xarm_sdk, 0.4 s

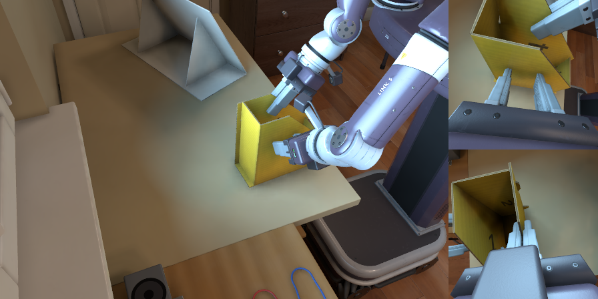R 495 -21 157, 63 0 -78, 5 -100 3, 6. L 503 80 138, 6 -74 -67, -100 -9 1, 40. Base. Camera 836 563 729, -25 -64 -73, -93 36 0
right.set_servo_cartesian([495.2, -20.7, 157.4, 177.5, -39.0, 4.4])
right.set_gripper_position(59)
left.set_servo_cartesian([503.4, 80.0, 138.3, 179.4, -47.6, -84.6])
left.set_gripper_position(366)
base.move(0.0, 0.0, 0.0)

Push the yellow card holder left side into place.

right.set_servo_cartesian([495.6, -18.9, 155.5, 177.0, -39.0, 5.0])
right.set_gripper_position(320)
left.set_servo_cartesian([503.7, 80.1, 140.6, 179.4, -47.9, -84.1])
base.move(0.0, -0.1, 0.0)
